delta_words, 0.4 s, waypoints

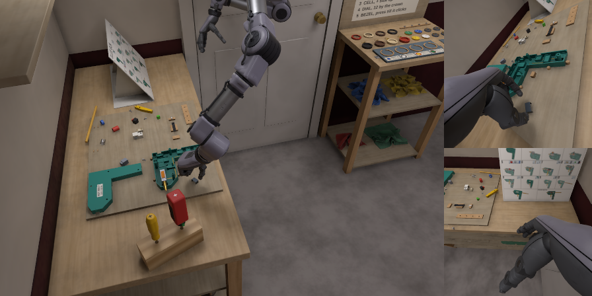R -73 796 1586, 33 82 -47, -92 39 3, 96, tips 15 -12 123, 26 105 124, 5 106 125, -16 106 122, -40 102 103. L -135 927 866, -1 100 1, 90 2 -44, 22, tips 15 -20 124, 23 -71 126, 5 -44 74, -11 -40 66, -27 -38 59. Base. Camera 1846, -2 68 73, 100 4 0

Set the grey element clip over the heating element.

L down 7 tipaway 0 close 2t500498500i500500500m500500500r500500499l500500500
